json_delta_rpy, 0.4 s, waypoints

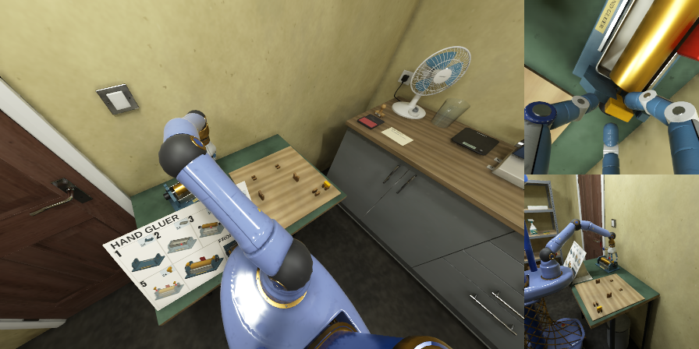R 622 7 116, 3 1 -100, 99 15 3, 34, tips 0 -24 146, 22 12 146, -22 12 146. Base. Camera 5 110 748, 53 -34 -77, -54 -84 0

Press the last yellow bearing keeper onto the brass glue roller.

{"arm": {"position": {"x": -0.2, "y": -0.3, "z": 10.5}, "thumb": {"thumb_x": 0.0, "thumb_y": -0.1, "thumb_z": -0.1}, "index": {"index_x": -0.1, "index_y": 1.0, "index_z": 0.4}, "middle": {"middle_x": 0.2, "middle_y": 1.2, "middle_z": 0.6}}, "base": {"forward": 0.0, "left": 0.1, "turn_left": 0.0}}
